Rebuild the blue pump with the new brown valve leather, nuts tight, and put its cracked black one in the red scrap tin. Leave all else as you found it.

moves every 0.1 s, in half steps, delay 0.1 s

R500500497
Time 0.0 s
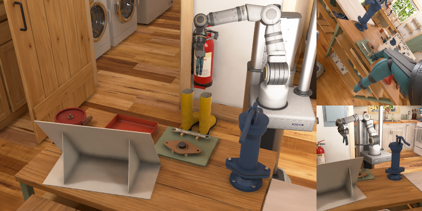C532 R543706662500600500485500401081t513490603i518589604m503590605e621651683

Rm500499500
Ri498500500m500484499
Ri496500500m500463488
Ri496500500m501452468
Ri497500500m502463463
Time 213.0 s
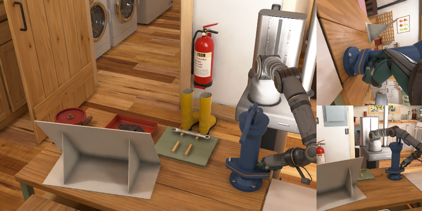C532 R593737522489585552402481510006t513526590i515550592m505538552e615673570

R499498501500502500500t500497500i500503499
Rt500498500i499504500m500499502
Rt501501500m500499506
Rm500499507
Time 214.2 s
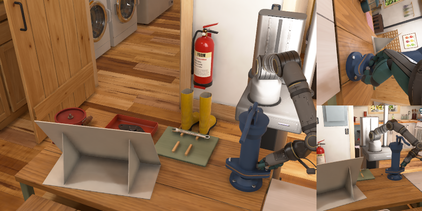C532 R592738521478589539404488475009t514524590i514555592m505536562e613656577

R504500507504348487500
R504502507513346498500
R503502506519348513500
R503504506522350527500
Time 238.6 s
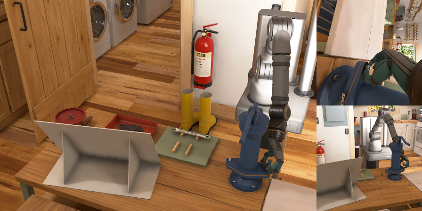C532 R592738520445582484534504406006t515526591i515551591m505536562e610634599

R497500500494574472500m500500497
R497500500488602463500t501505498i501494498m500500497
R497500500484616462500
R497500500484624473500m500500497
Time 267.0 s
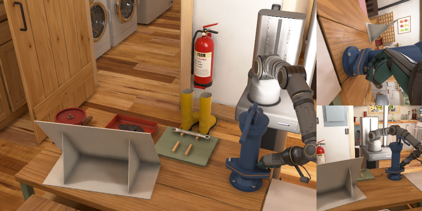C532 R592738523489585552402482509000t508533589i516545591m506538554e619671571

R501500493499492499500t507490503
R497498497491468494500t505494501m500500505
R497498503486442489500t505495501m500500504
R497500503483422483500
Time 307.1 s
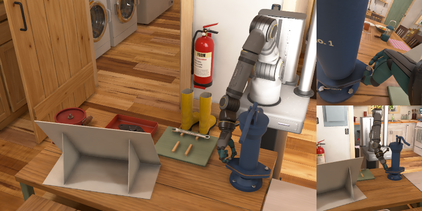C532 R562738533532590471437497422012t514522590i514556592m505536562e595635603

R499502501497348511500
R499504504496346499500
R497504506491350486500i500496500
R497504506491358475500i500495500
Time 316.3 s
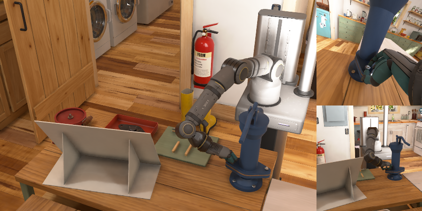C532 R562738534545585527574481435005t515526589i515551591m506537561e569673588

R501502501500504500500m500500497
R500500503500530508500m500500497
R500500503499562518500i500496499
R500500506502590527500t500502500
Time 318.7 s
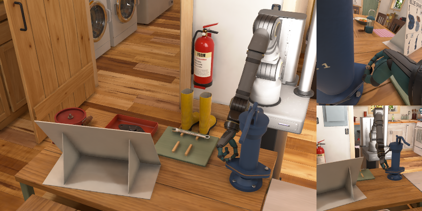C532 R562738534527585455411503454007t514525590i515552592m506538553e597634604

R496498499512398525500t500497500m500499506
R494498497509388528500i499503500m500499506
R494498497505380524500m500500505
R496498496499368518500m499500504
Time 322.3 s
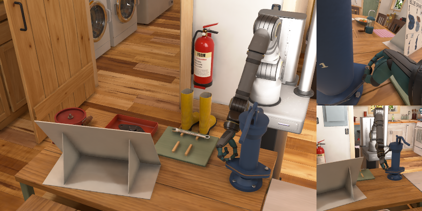C532 R562738534526584452409504459005t514526590i515550591m505538552e598634603

Rt500497500i499503500
R500500500500502500500t500496500i499504500
Rt500498500i500504500m500499504
Rm500499505
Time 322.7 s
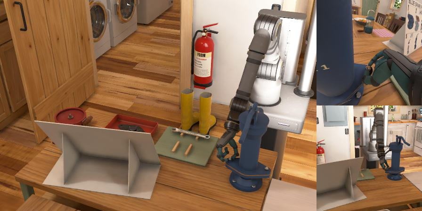C532 R562738534525584452408505460011t514523590i515554591m505538552e599634603

Ri500502500
Rm500499504
R497498500504482504500
R497498500509450514500
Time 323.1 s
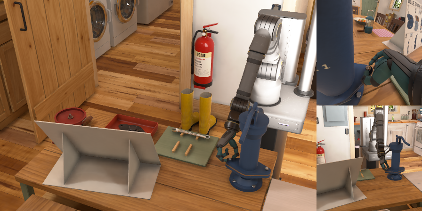C532 R562738534525584452409504459011t514523590i515556591m505536559e599634603

R497500500513420521500
R497500500513398527500m500500502
R496498499510390527500
R496498496505380524500m500500502e435528506
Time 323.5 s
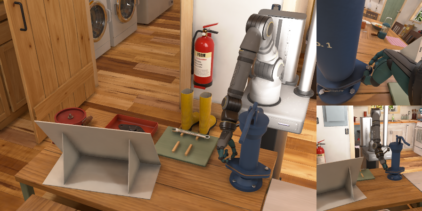C532 R562738534532590471436498423011t514523590i515556591m505536561e589635607

R497498497499370518500m500500502
R499502499497358509500
R499504504494350497500
R497506506493350487500i500496500
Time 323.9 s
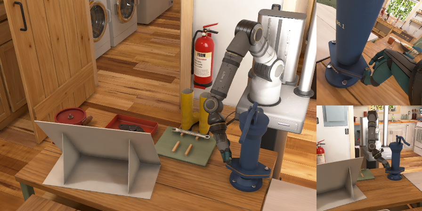C532 R562738533537593493501492400012t515522590i515556591m505536562e580643603

R497506506493358476500
R499506504494368469500i501495500
R501506504498396470500i501495500
R503504503501428476500i500497500
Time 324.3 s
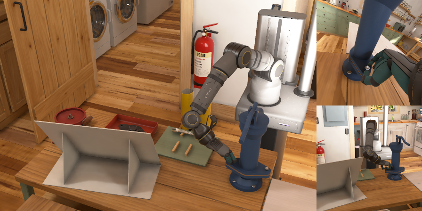C532 R562738533545587519564484425009t515523590i515551591m505536562e569665592

R503504503503460486500t500503500i500499499m500500499
R504502501501482493500t500505499i500496498m500500498
R503502500500496497500t500504499i501497498m500500497
R503502500499506501500t500503500m500500497
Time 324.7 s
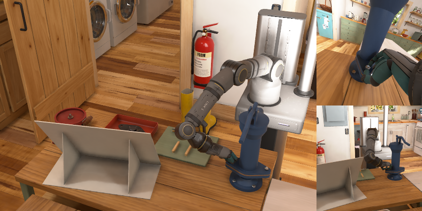C532 R562738534545585528575481436005t515526589i515551591m505536561e568674588

R500502500499534510500
R499500504500566520500m500500498e518384548
R500500506503594528500i500497500
R500500508507612532500t499502500
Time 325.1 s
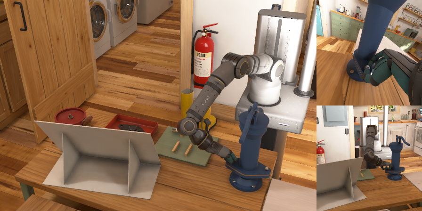C532 R562738533545587519563485424004t516527589i516550590m505536558e569667591

R500502508510620527500t500504499i500497499m500501499
R500502508512626517500t500506498i500496499m500501498
R500502508510630507500t501507498
R502502507508630500500t501507497i501495499m500500498
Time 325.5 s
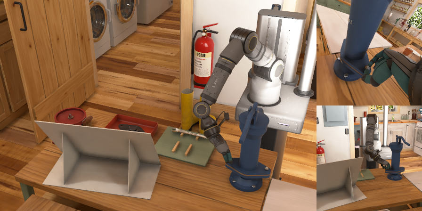C532 R562738533538592496508493401005t514526590i515549591m505537556e577646601

R502502507506628491500t501509496i501495498m500500498
R502504510503626480500
R503504508497622472500e565472494
R503506506491620466500t502510495i501495497m500501498e577480472
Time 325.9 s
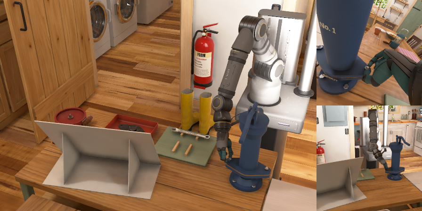C532 R561738534532590471437497422005t514526590i516548591m505537554e588636608

R504504504488600472500
R503502500490568482500
R501500499494538492500
Rt503507497i501492497
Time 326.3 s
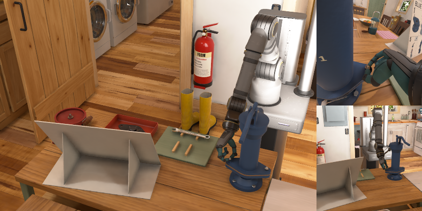C532 R562739534527585454411504456004t513527589i516550591m505538553e597634604

R499500496499508499500t502504499i501496499
Rt501500500i500499500
R499500496499504499500t500499500i500501500
R501498496t500498500i500502500
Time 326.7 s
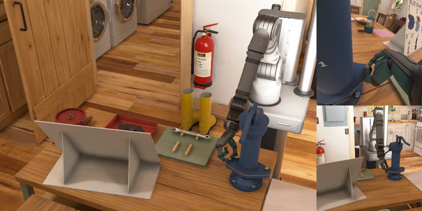C532 R562739534526584452409504459005t513527590i516550591m505538553e598634603

R500498497501486504500t500497500i500503500
R499498499507454513500t500496501i500504500
R496498499513424521500t500497500i499504500
R496498499513404524500t500499500i499504500m500499502
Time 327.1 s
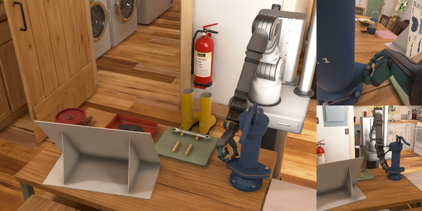C532 R562738534528586457414502449010t513523590i516553591m505538553e597634604

R496498499510394527500i499502500m500499504
R496498496505386524500t501500500m500499506
R496498496500374520500m500499506e440540487
R499500499497362511500t501500501m500500505
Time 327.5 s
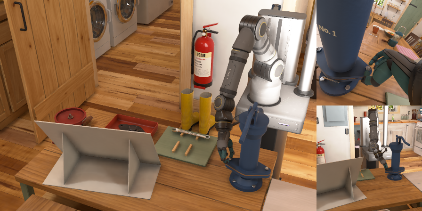C532 R562738533534592480460495408011t514523590i514556591m505537558e584638608

R499504501494352500500
R499506504491350489500t500499500i500497500m500500503
R497506506493356476500i501495500
R499506504494366469500
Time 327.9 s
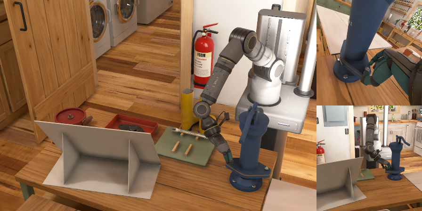C532 R562738533541591505535489407011t514522590i515554592m506536562e574651599

R500506506498392470500i501495500
R503504503501422476500t500502500i500499500
R503504503501454484500t500505499i500497498m500500498
R503502500t500508499i501495497m500500497
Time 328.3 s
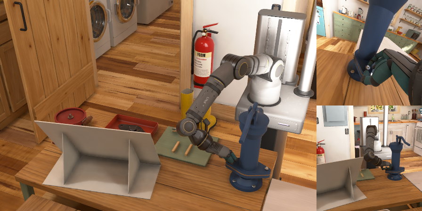C532 R562738534545586525571482432008t515523590i515551592m505536563e569669591

R503502500500492497500t500507498i501494497
R503502500500502500500t500505499m500500497
R501502501500528508500t500505499i501493497m500500497
R500502503499560518500e513392547
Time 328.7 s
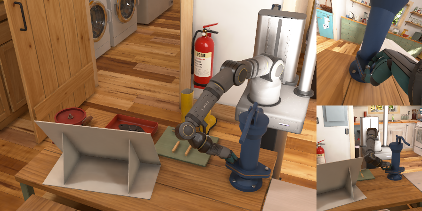C532 R562738534545585528574481436004t515527589i515550591m506537559e568674589

R499502504502590527500t500506498i501493497m500500497
R500500506505610532500i501493497
R500502508509620528500
R500502508512626520500m500500498
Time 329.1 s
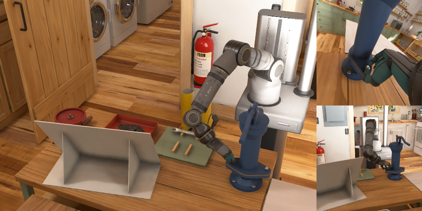C532 R562738533540591506534490407004t514526589i515548591m506537556e574651599

R500502508510628507500
R499500507508630500500
R499500507506628491500t502508497m500501498
R500502508504626482500
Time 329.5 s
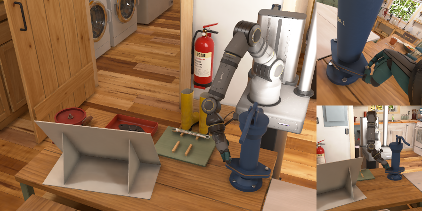C532 R562738533535593486477494403004t514526590i515548591m506537554e581641605

R502504507498622473500e568468494
R504504507493620468500
R504504504487606470500
R504502501490576479500
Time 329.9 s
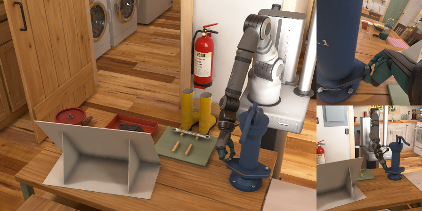C532 R562738534531588463423500436004t514527590i515549591m506538553e590635607

hold
R500500497496520496500
Rt501504498i501496498
R500500497499506499500t500501500i500499500
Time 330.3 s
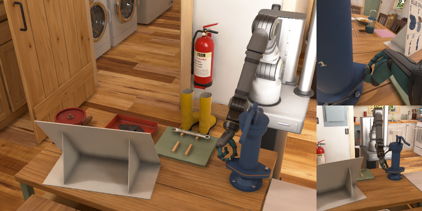C532 R562739534526584453410505457004t515528590i515549591m506538553e597634604

Rt500499500i500501500
R500498497500504500500t500498500i500502500
Rt500497500i500502500
Rt500497500i500503500
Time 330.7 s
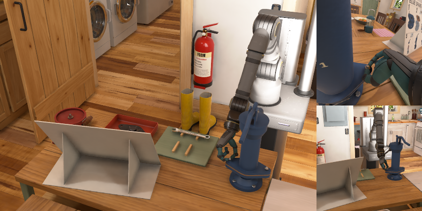C532 R562739534526584453409505460006t515526590i515551591m506538553e598634604

R499498496497502500500i499504500
hold
Rt500499500i499503500m500499503
Rt500499501m500500505
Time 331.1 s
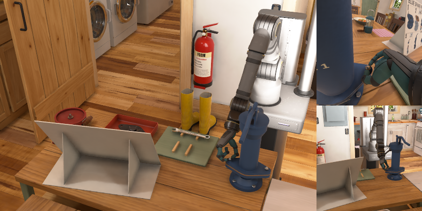C532 R562738534525584452408505460010t514524590i515555591m506537553e598634603

Rm500500506
R499500499503488503500m500500505
R499500499509456511500m500500504
R497500500513424521500m500499503
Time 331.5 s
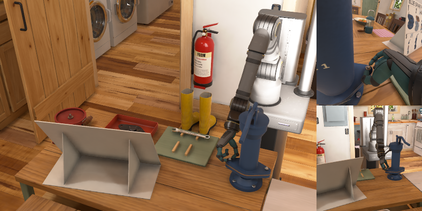C532 R562738534526584453409504458011t514523590i514556591m506537559e598634603

R497498500513402527500i500500501
R496498499510392527500
R496498499506388525500e438526512
R496498496500376520500m500500501
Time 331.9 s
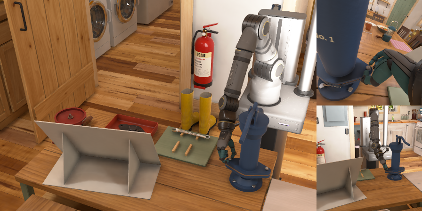C532 R562738533532590472439497421011t515523591i514556592m506536562e589635608

R499500499497362511500
R499504501494352500500
R497506506493350490500i500497500
R497506506493356479500i501495500
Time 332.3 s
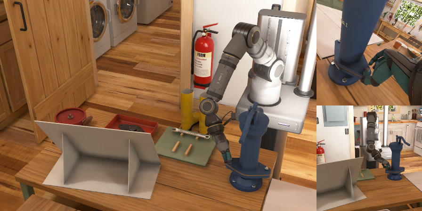C532 R562738533539592498515491401011t515522591i514556592m506536562e577646602

R499506504494364469500i501495500
R501504504497388469500i501494500
R501504504500418475500t500502499i500498499
R504504501501450484500t500506498i500496497m500500498
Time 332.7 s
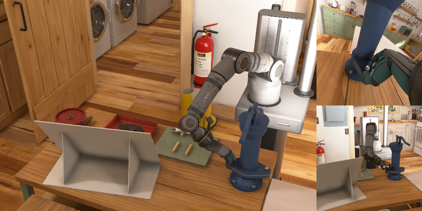C532 R562738534545587521565484426007t515523590i515550592m506536562e569663593

Rt500505499i500497498m500500497
R503502500500492497500
R501502501500502500500m500500498
R500502500499526507500m500500498
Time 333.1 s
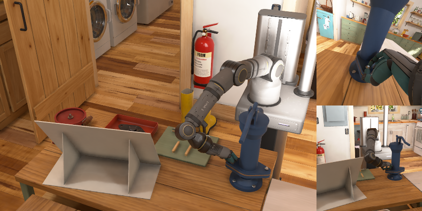C532 R562738534545585528575481436003t515527589i515550591m506536560e568674589

R500502503499556516500e512398545
R499502504500586525500
R500500506505608532500
R500502508510620530500
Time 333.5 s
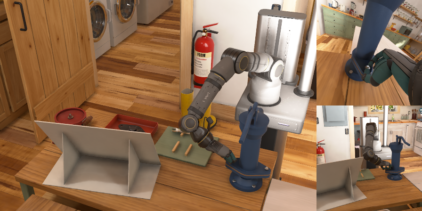C532 R562738533543589512550487414004t515526589i515549591m506536558e571657596

R500502508512626520500t500504499i501497499
R500502508510628510500t500505498
R499500507509630503500t501506498i501496499m500501499
R500502508507630493500t501507498
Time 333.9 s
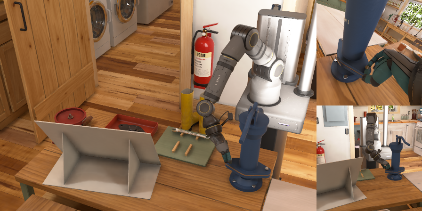C532 R562738533537593492495493400004t514526590i516549591m506536558e578644603

R500502508504626482500t501508497i500496498m500501498
R503504508498622473500t501509496i500496498e568468496
R504504507493620468500t502510496i501494498m500500498e579478474
R504504504488610469500e583484464
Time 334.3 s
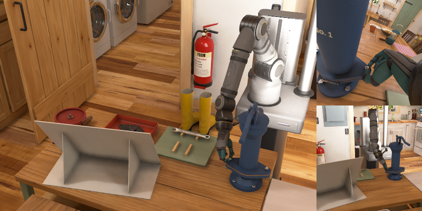C532 R562738534532589467429499429004t514527590i515549591m506537556e590635607

R501502501490580479500t502510495i502492496
Ri501490495m500500499
hold
R500500497499508499500t501507497i501493497
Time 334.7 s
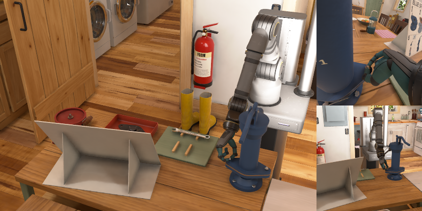C532 R562738534526584453410504457003t515528590i515549592m506537555e598634604

R499500499499506499500t500502499i501498499
Rt500499500i501501500m500500501
R500500497499504499500i500502500
R499498496500494503500t499497500i500503500
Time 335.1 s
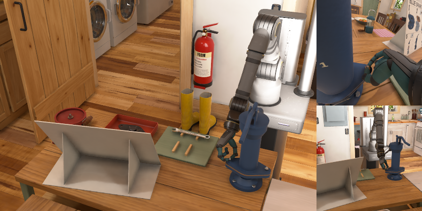C532 R562738534526584453409505459004t515527590i516550592m506537555e598634604

R499498496504464510500i500503500
R497498494510432518500t500495500i500506500m500500502
R496498496513408524500t500497500i499506500m500499504
R494496497510396527500i499504500m500500505
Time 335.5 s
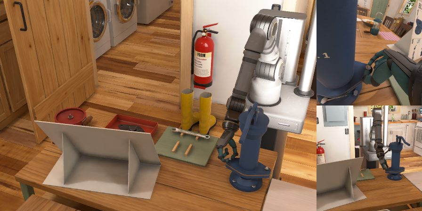C532 R562739534530587460418502443010t514524590i516554592m506537556e595634605

R496496496506390525500m500500505
R496498496499378521500i499499500e439536494
R499500496497364514500
R499502499494354503500
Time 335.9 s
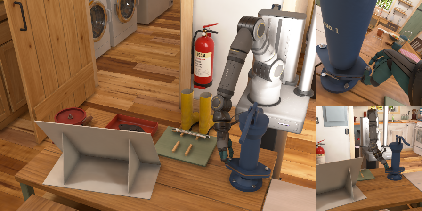C532 R562738533534592483472493404012t514523590i515556592m506537562e583639607

R500504503493348493500t500501500i500498500
R497506506491354480500t500503500i500495500
R499506504493362470500t500500501
R499506504497382469500t500499500i501495500
